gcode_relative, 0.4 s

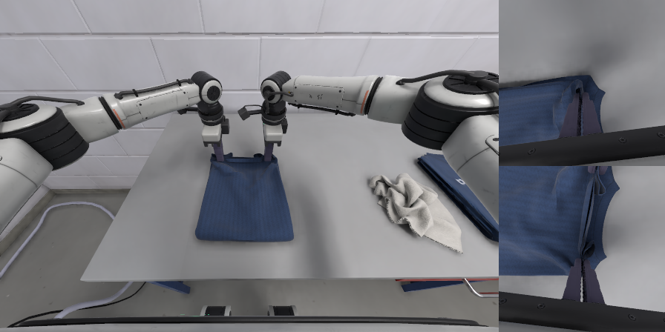R 584 -68 855, 8 0 -100, 100 0 8, 5. L 583 106 855, 8 0 -100, 100 0 8, 5. Base. Head 0 48. Camera 149 0 1288, 67 0 -74, 0 -100 0

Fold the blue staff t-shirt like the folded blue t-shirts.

T1 G91 G1 X2.9 Y-0.1 Z-6.9 A0.1 B0.3 C0.0 S0.0
T2 G91 G1 X3.7 Y-0.1 Z-7.3 A-0.1 B0.5 C0.0 S0.0
